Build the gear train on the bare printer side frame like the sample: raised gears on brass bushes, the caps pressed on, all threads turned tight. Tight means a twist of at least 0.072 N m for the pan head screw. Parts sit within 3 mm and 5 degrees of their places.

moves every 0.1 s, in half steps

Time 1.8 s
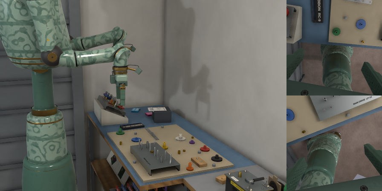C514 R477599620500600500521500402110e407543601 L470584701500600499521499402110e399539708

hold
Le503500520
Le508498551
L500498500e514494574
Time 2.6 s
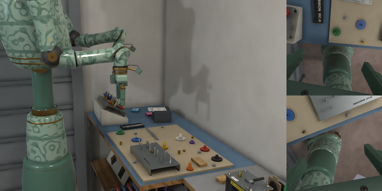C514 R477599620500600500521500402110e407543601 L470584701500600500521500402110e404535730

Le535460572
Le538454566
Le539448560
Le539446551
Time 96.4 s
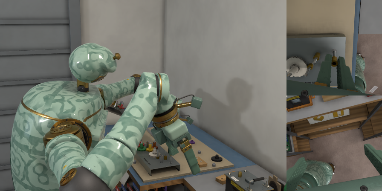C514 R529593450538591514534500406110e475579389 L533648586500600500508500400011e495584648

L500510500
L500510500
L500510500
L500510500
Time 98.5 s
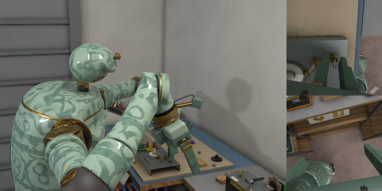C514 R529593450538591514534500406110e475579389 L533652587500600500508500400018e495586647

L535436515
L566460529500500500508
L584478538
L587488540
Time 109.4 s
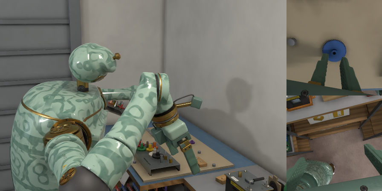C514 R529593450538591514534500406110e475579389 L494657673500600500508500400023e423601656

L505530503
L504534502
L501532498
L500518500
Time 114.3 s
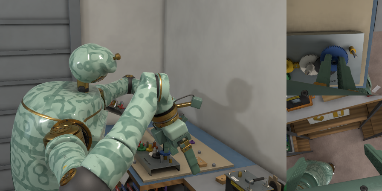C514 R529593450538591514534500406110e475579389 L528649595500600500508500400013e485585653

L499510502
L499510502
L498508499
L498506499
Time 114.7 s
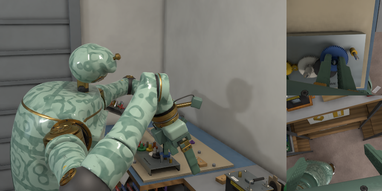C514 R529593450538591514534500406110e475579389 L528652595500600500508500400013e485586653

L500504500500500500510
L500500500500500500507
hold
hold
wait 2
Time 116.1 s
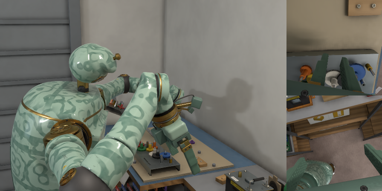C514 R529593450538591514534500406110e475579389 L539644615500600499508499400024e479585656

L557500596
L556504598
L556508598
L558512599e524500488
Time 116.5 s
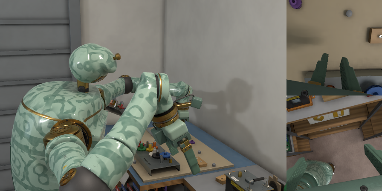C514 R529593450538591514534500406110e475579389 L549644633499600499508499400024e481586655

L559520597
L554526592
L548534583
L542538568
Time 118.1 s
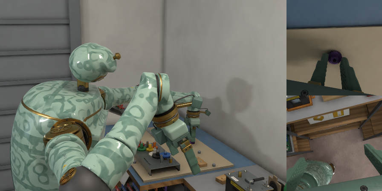C514 R529593450538591514534500406110e474579389 L568664663500600500508500400024e500595643

hold
hold
L498498499500500500476
hold
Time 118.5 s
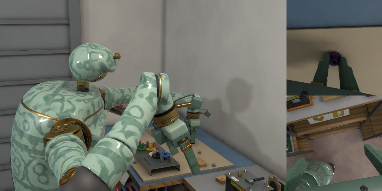C514 R529593450538591514534500406110e474579389 L568665663500600500508500400013e500596643

hold
hold
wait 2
L500486500
L499470497
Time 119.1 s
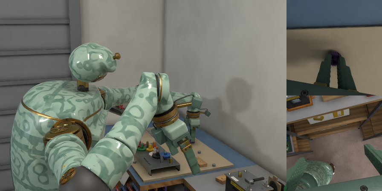C514 R529593450538591514534500406110e474579389 L568663663500600500508500400013e500595644

L493456487
L485448472
L473442448e459464533
L465440428500500500500
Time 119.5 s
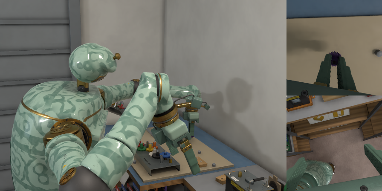C514 R529594450538591514534500406110e475579389 L565652655501600500508500400013e493589649

L457448416
L454458409
L454470405
L453476402
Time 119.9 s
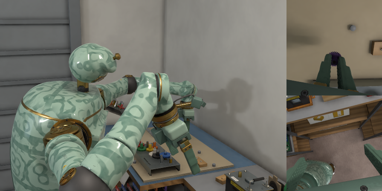C514 R529593450538591514534500406110e475579389 L557644638501600501508501400013e485585653

L452482400
L452488400
L452494400
L450498399e513486493
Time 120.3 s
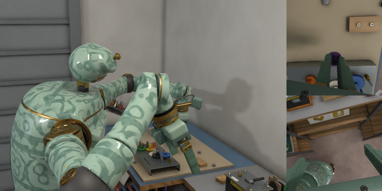C514 R529593450538591514534500406110e475579389 L546641614501600501508501400013e484584654

L452502400
L454504400
L457508409
L460510419
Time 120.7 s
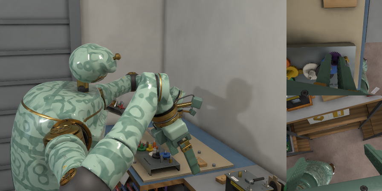C514 R529593450538591514534500406110e475579389 L536642594501600501508501400013e490581651

L470512440
L479510458
L488506478
hold
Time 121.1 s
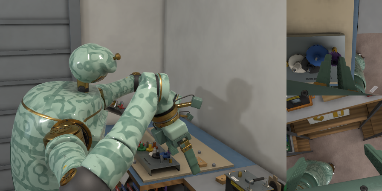C514 R529593450538591514534500406110e475579389 L533644587500600500508500400013e494581648

hold
L500498500
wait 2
L500502500
L500506500
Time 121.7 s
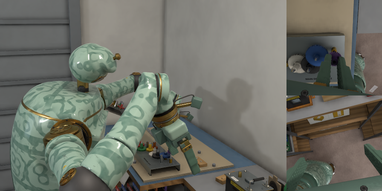C514 R529593450538591514534500406110e475579389 L533644587500600500508500400013e494581648

L500510500
L498510499
L498510499
L500510500
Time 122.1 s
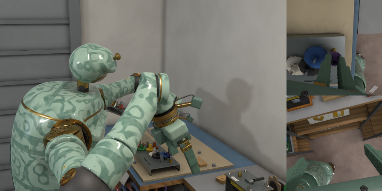C514 R529593450538591514534500406110e475579389 L533647586500600500508500400013e495582648

L500512500
L500512500
L500510500
L500510500
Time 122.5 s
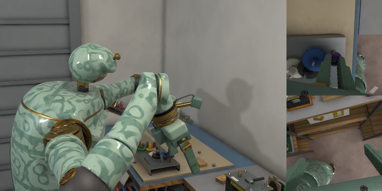C514 R529593450538591514534500406110e475579389 L533649586500600500508500400013e495583647

L500510500
L499512502
L500510500
L500508500
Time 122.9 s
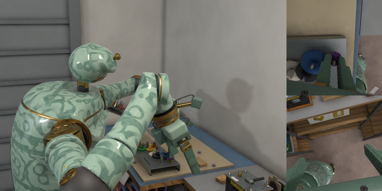C514 R529593450538591514534500406110e475579389 L533652586500600500508500400013e495585647

L500504500500500500510
L500502500500500500507
hold
hold
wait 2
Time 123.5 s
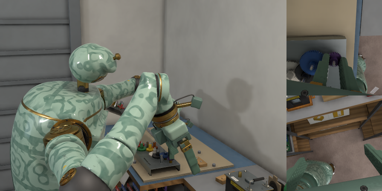C514 R529593450538591514534500406110e475579389 L533652586500600500508500400020e495585647

L498480499
L502464501
L524466505
L551476510500500500505
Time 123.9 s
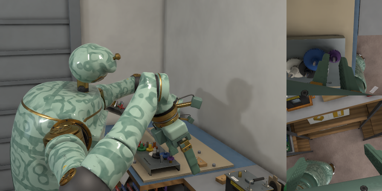C514 R529593450538591514534500406110e475579389 L534648587500600500508500400020e495583647

L579484513
L597490517
L603498518
L605504519
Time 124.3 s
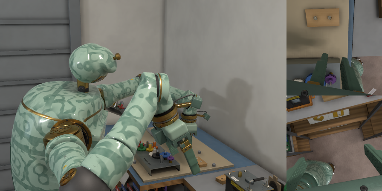C514 R529593450538591514534500406110e475579389 L554645591499600500508500400025e503582641

L605514519
L603524518
L588536516
L571542514
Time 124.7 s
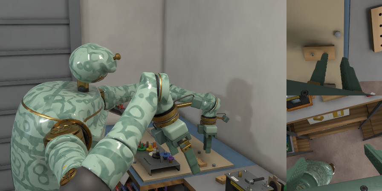C514 R529593450538591514534500406110e475579389 L575650595499600500508500400025e513587630

L548540511
L528534507
L512520504
L504508500
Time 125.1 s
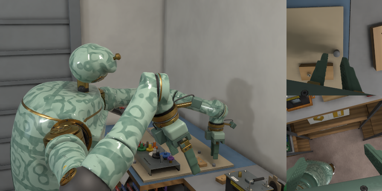C514 R529593450538591514534500406110e475579389 L582657596499600500508500400025e517591625

hold
hold
L496516494
L494534490
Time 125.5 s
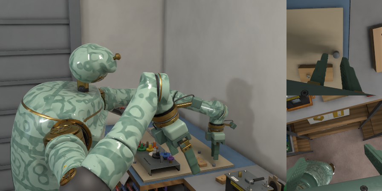C514 R529593450538591514534500406110e475579389 L583658596500600500508500400025e517592624

L496542491
L499536497
L498522499
hold
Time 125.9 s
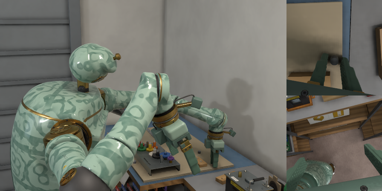C514 R529593450538591514534500406110e475579389 L582666595500600500508500400025e517596623

hold
L498498499500500500475
hold
hold
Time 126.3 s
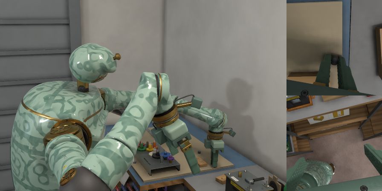C514 R529593450538591514534500406110e475579389 L582666595500600500508500400014e517596623

hold
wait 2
L500486500
L497470501
L487454507
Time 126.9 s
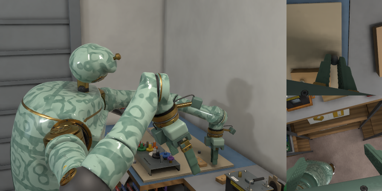C514 R529593450538591514534500406110e475579389 L582662595500600500508500400014e517595624

L473444513e481462533
L450438524
L428436535
L413444543
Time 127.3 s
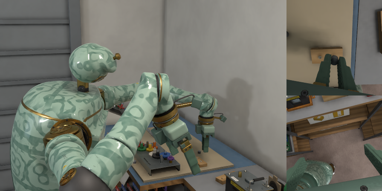C514 R529593450538591514534500406110e475579389 L570649600501600500508500400014e509586635

L408458545
L404470548
L401478549
L399486550
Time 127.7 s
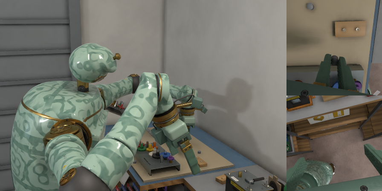C514 R529593450538591514534500406110e475579389 L550643610501600500508500400014e492583650

L396492550
L397500549
L401504549
L408508545
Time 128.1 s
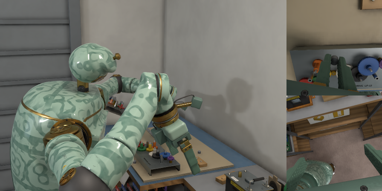C514 R529593450538591514534500406110e475579389 L529643620501600500508500400014e470586659

L419510540
L438512529
L458512521
L478508512
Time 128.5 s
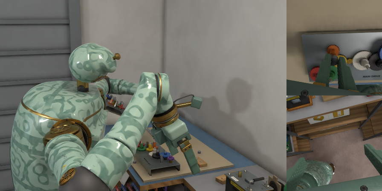C514 R529593450538591514534500406110e475579389 L517645626500600500508500400014e454588662

L491502504
hold
hold
L500500500
L500504500
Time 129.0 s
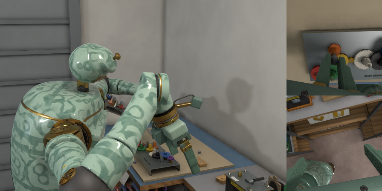C514 R529593450538591514534500406110e475579389 L516645626500600500508500400014e453588662

L500508500
L500510500
L500512500
L500512500
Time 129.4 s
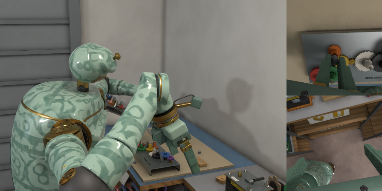C514 R529593450538591514534500406110e475579389 L517647626500600500508500400014e453589662

L498508499
hold
L500500500
L500500500
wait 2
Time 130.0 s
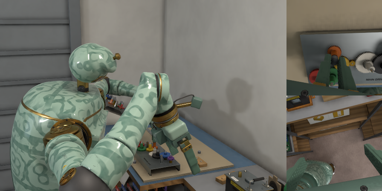C514 R529593450538591514534500406110e475579389 L517649626500600500508500400014e454589662

L500506500
L500514500
L497518501
L497524501
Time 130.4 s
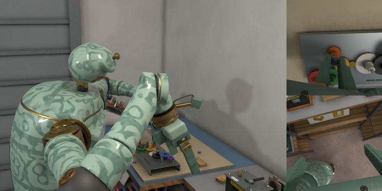C514 R529593450539591514534500406110e475579389 L517649626501600501508501400014e453589662

hold
hold
hold
L498508499
L498500499499500502510
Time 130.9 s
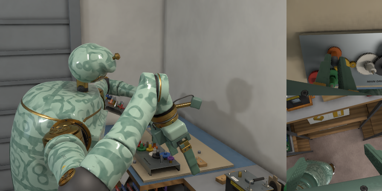C514 R529594450538591514534500406110e475579389 L517650626501600501508501400014e454589662

L498498499499500502507
hold
hold
L499496502
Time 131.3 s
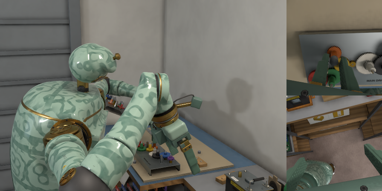C514 R529593450538591514534500406110e475579389 L516650626500600500508500400021e454589662

L499486502
L504474500
L522470500
L546476503500500500503
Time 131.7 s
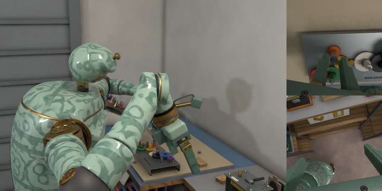C514 R529593450538591514534500406110e475579389 L518645626500600500508500400021e455588662

L572482505
L590486508
L597490507e581480483
L599498508e582482474
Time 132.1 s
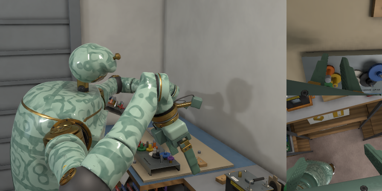C514 R529593450538591514534500406110e475579389 L536643628499600500508500400024e471586659

L598504509
L597514509
L595522508
L593532507
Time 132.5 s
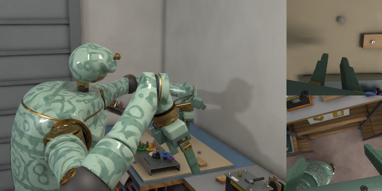C514 R529593450538591514534500406110e475579389 L557645630499600500508500400024e488585652

L580542507
L563548505
L540544505
L523534503
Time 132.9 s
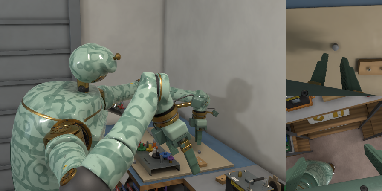C514 R529593450538591514534500406110e475579389 L571654631499600500508500400024e500589644

L510518503
hold
L500500500
hold
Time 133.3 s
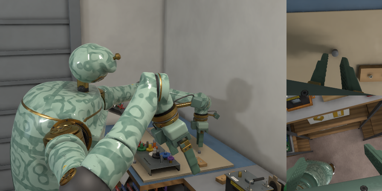C514 R529593450538591514534500406110e475579389 L572657631500600500508500400024e501590643

L498502499
L498518499
L499534497
L499540497
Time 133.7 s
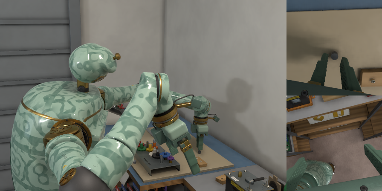C514 R529593450538591514534500406110e475579389 L572662630500600500508500400024e502592642

L498536499
L500522500
hold
hold
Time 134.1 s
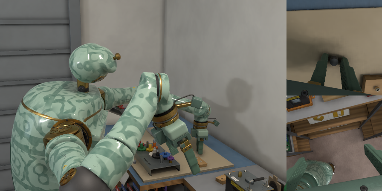C514 R529593450538591514534500406110e475579389 L572666630500600500508500400024e502594641

L497498501500500500476
hold
hold
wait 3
L500486500
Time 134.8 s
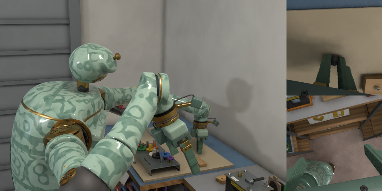C514 R529593450538591514534500406110e475579389 L572666630500600500508500400013e502594642

L498470499
L487454498500498500500
L471444496
L448436496500498500500e454464537
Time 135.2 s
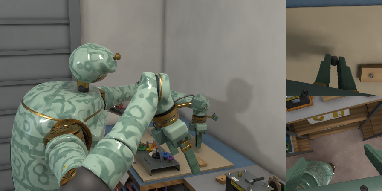C514 R529593450538591514534500406110e475579389 L569657630500600500509500400013e499590645

L428434492499496502500e437466544
L409440490499496502500e427474546
L400452490e419484544
L395468490499496502500
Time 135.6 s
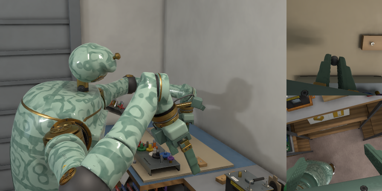C514 R529593450538591514534500406110e474579389 L552645628501600501511501401013e483585654

L392478488
L389486489499496502500
L387492488
L389498489498496504500
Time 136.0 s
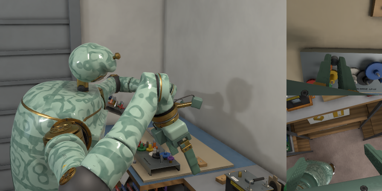C514 R529593450538591514534500406110e474579389 L529641625501600501514500401013e464586660

L392504488
L398512489499498502500
L411514491499498502500e421518500
L432514492499496502500e440516499
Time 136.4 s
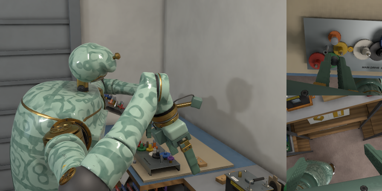C514 R529593450538591514534500406110e475579389 L508643623501600500516500401013e446589662

L455514495e461512498
L477510497e478504500
Le493502501
hold
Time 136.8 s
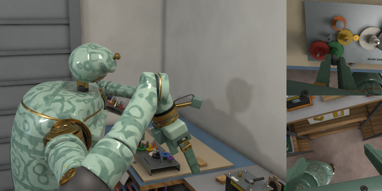C514 R529593450538591514534500406110e475579389 L501645622500600500517500401013e440591661

hold
hold
hold
L499502502
L499506502
